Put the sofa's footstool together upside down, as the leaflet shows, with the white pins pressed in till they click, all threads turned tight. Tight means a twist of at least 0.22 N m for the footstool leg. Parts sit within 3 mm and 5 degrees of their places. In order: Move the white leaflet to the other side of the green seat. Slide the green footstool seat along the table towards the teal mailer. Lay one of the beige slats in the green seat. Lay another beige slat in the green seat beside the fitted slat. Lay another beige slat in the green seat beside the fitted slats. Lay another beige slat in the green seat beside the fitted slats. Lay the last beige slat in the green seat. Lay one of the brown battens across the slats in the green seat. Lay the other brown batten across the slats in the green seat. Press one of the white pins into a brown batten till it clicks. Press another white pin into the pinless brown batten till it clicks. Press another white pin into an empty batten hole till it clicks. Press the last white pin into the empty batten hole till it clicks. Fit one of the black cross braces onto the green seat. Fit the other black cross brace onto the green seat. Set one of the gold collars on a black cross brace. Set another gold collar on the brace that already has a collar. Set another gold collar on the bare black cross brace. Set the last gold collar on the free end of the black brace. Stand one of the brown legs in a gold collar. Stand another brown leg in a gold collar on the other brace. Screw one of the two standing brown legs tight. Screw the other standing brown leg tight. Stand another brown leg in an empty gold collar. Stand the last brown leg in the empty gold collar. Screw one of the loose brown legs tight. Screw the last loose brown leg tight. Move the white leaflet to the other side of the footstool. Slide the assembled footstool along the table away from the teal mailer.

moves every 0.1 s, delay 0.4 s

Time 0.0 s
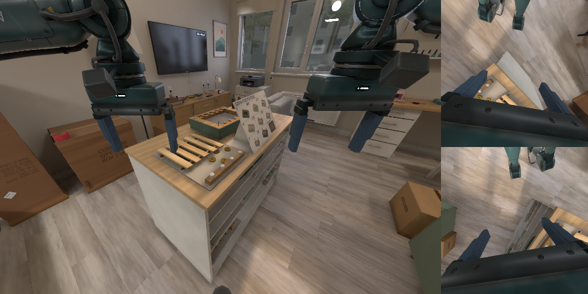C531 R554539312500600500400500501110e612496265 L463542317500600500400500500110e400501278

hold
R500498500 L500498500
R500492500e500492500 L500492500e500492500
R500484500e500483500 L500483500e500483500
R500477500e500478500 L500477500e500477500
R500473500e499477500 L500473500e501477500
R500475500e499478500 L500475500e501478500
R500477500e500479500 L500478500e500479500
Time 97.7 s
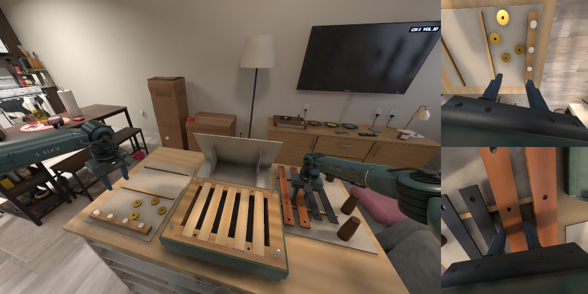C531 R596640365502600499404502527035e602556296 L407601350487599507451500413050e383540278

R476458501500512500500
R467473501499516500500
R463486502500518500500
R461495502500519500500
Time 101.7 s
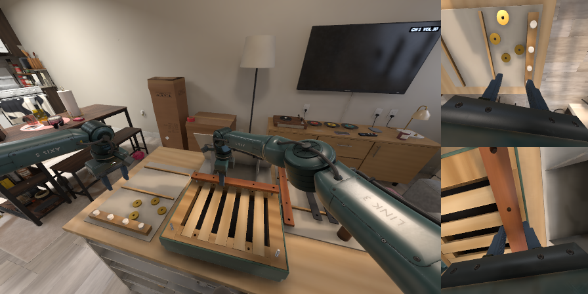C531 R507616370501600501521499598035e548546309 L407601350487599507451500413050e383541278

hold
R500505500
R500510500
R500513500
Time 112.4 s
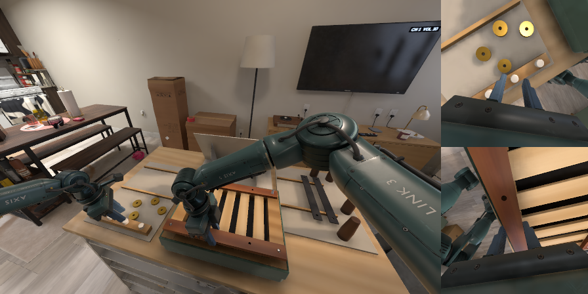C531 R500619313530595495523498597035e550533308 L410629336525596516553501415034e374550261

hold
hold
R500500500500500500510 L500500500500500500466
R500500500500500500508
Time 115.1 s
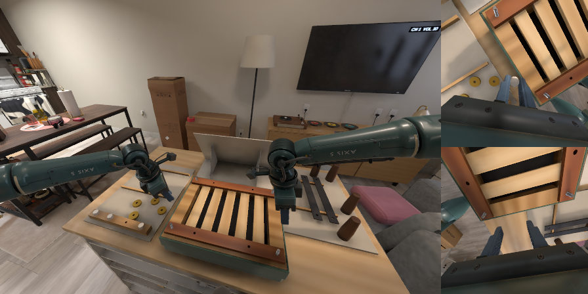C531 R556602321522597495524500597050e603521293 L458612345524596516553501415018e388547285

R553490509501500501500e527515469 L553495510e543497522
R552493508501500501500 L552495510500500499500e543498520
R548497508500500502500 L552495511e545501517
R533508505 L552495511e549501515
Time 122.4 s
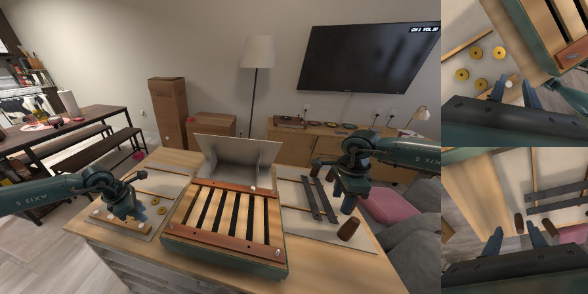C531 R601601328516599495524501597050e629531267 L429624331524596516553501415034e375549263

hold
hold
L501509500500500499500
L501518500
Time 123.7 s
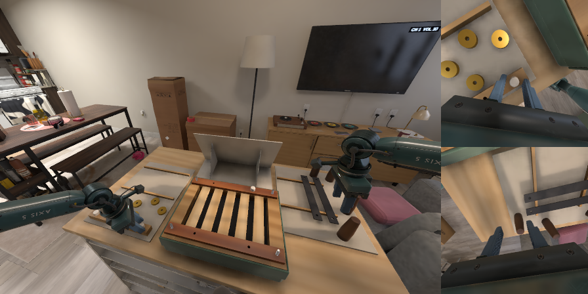C531 R601601328516599495524501597050e629531267 L428637331525596516553500415034e376552266

hold
hold
hold
hold
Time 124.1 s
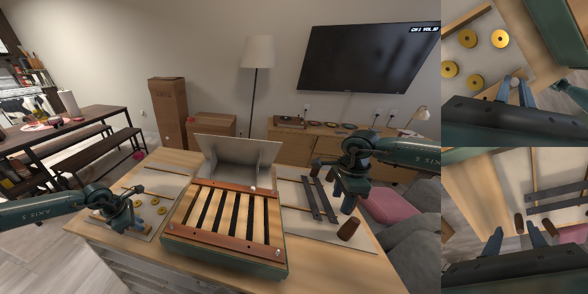C531 R601601328516599495524501597050e629531267 L428637331525596516553500415018e376552266

L500485500
L500470500
L500456500
L502450499
L510449497
L520454494
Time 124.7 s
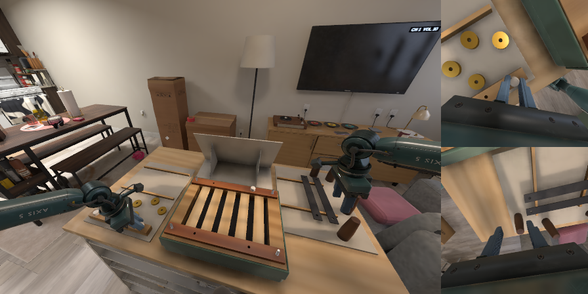C531 R601601328516599495524501597050e629531267 L428633331525596516553500415018e376552265

L534468491e504490511
L545482488e508492520
L551493486e512496526
L552498485e516498529
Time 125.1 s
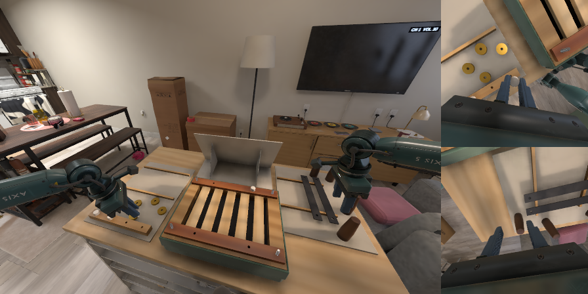C531 R601601328516599495524501597050e629531267 L432610329525596516553500415018e374546261

L553500485
L553500485
L553500485
L552499485
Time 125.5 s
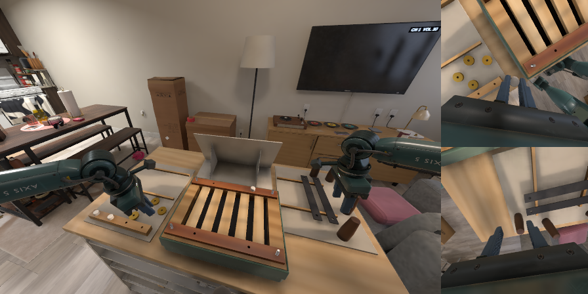C531 R601601328516599495524501597050e629531267 L449605325525596516553500415018e377544268

L552499485e535498536
L553500485e541498536
L553500485e545500534
L552500485e548502531
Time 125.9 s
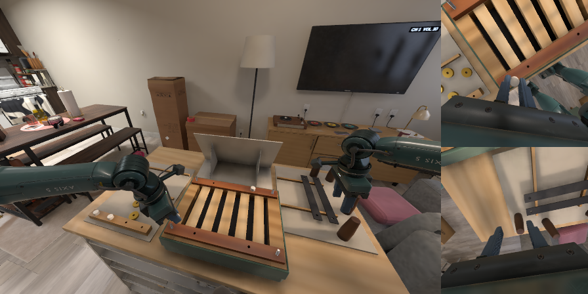C531 R601601328516599495524501597050e629531267 L475605318525596516553500415018e390544287

L552499485e551502527
L552500486e553501523
L550504486
L546509487
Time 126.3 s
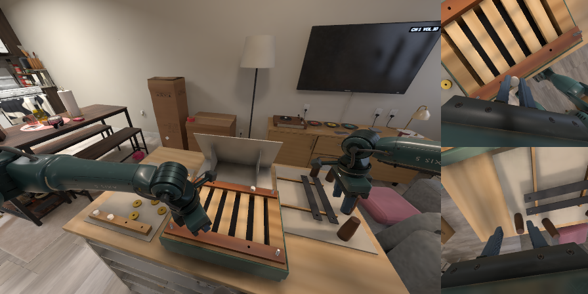C531 R601601328516599495524501597050e629531267 L497605312525596516553501415018e409544301

L530517491
L513522497
L502516500
hold
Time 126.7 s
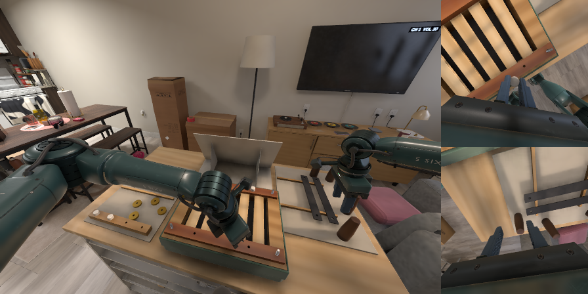C531 R601601328516599495524501597050e629531267 L516606306525596516553500415018e426544308

hold
hold
hold
hold
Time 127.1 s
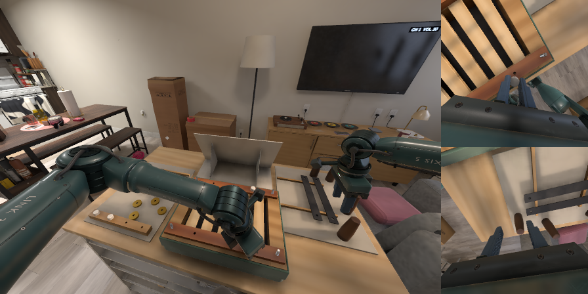C531 R601601328516599495524501597050e629531267 L522613305525595516553500415018e435549310

hold
L506501503
L510502506
L509505505
L504508502
L501510500
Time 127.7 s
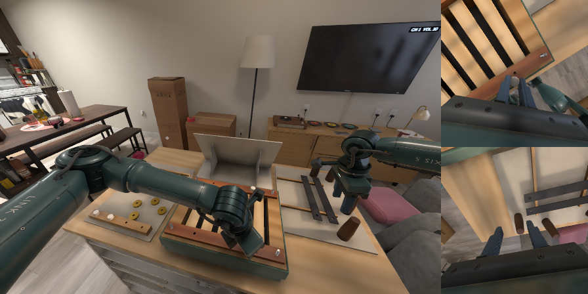C531 R601601328516599495524501597050e629531267 L522613305525595516553500415018e435549310

L500509500
L500506500
hold
hold
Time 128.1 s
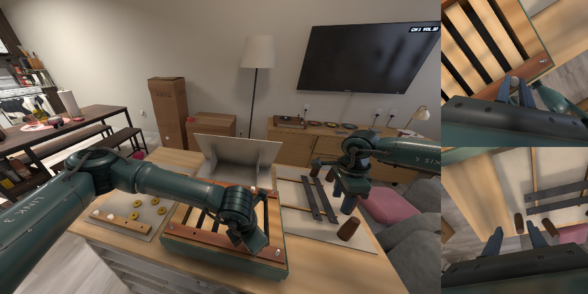C531 R601601328516599495524501597050e629531267 L525616307525596516553500415018e438551310

L500508500
L500513500
L500516500
L500516500
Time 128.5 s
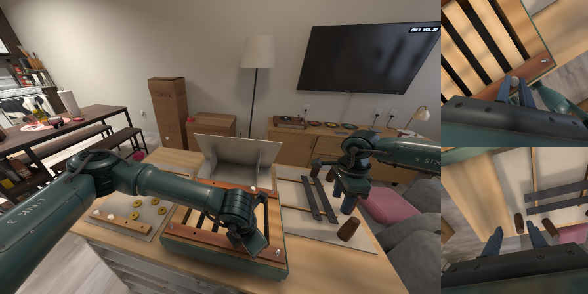C531 R601601328516599495524501597050e629531267 L525617307525595516553501415018e438552310

L500515500
hold
hold
L500506500
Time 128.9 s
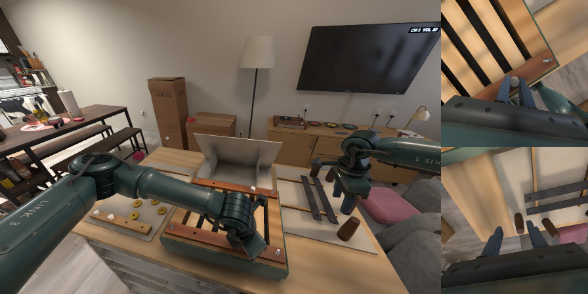C531 R601601328516599495524501597050e629531267 L525620307525595517553501415018e438554310

L500501500499500501510e502496501
L500499500
hold
hold
L500500500
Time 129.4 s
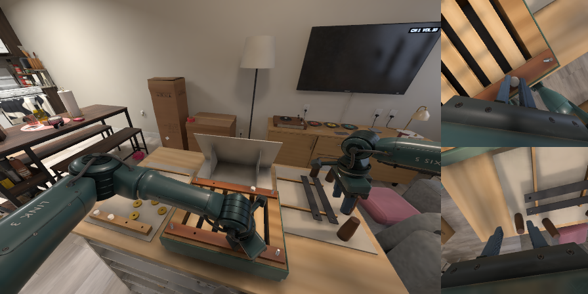C531 R601601328516599495524501597050e629531267 L525620307526595517553501415018e438554310

hold
hold
L498485500
L493472502500500500506
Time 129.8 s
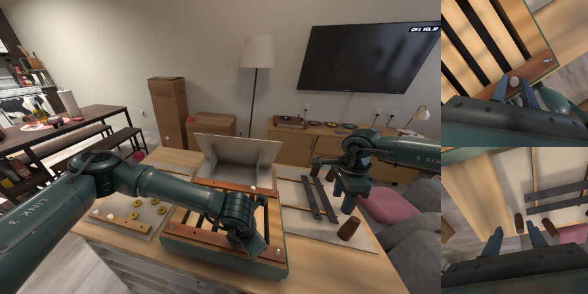C531 R601600328516599495524501597050e629531267 L525619307525595516553501415028e438552310

L475475507
L457487511
L447495514
L445499514
L445502514e445494476
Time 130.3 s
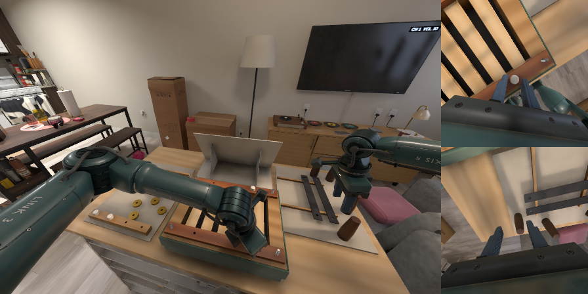C531 R601601328516599495524501597050e629531267 L523614307525595516553501415032e437549310

L445502514
L445502515
L445502515
L445502515
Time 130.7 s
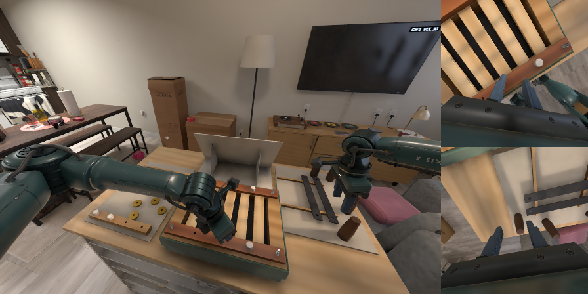C531 R601601328516599495524501597050e629531267 L503610312525595516553500415034e415547304

L445502514
L445502514e470496464
L445501515
L445501516
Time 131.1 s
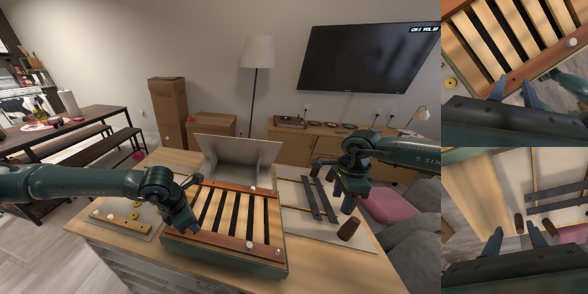C531 R601601328516599495524501597050e629531267 L480611318525595516553500415034e394545291

L445502515
L445502514
L445502514
L445501515500500501500
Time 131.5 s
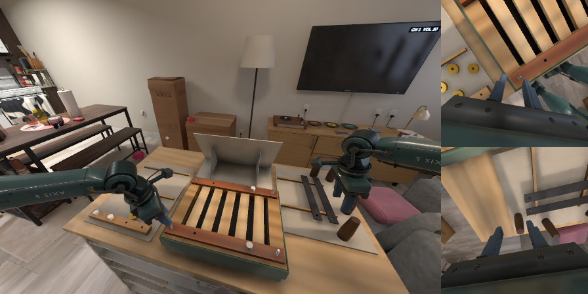C531 R601601328516599495524501597050e629531267 L456612324525595516553500415034e381545275

L445501515
L445502515
L445502515
L444501515
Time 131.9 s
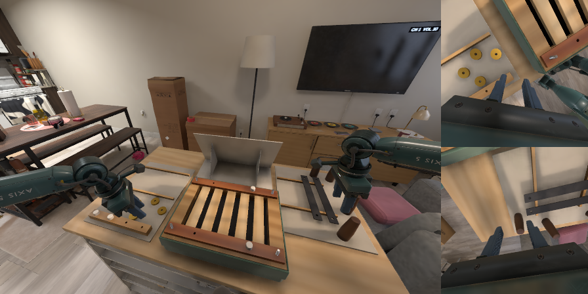C531 R601601328516599495524501597050e629531267 L430613331525595516553500415034e374545261

L444502515e500498503
L445503515
L447506514
L453519512
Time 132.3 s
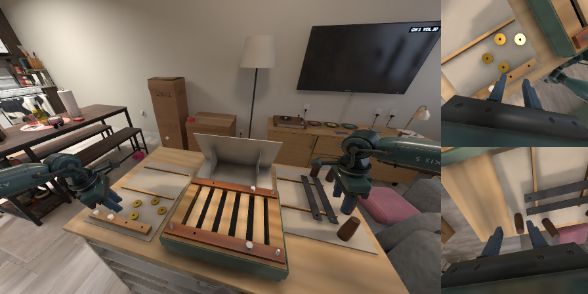C531 R601601328516599495524501597050e629531267 L409613336525596516553500415034e373546258

L462530510
L477534506
L491530503
L498518501
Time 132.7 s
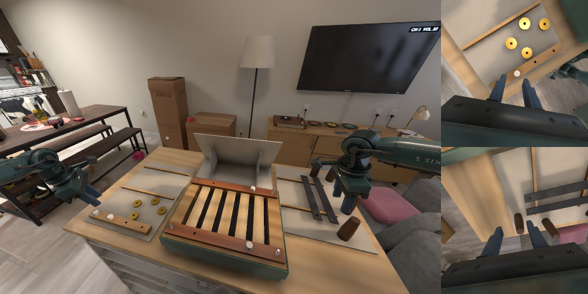C531 R601601328516599495524501597050e629531267 L386614342525596515553500415034e373546260

hold
hold
L500500500
hold
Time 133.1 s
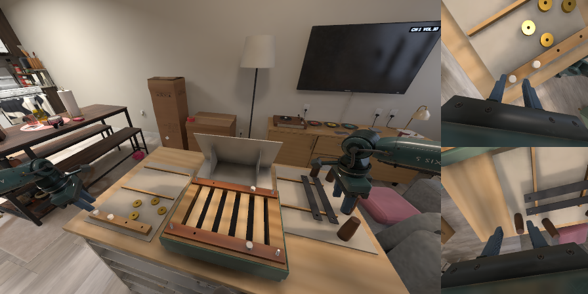C531 R601601328516599495524501597050e629531267 L375627345525596515553500415034e376551266

hold
L499509500
L498518499499500500500
L498520499
L500516500
L500509500
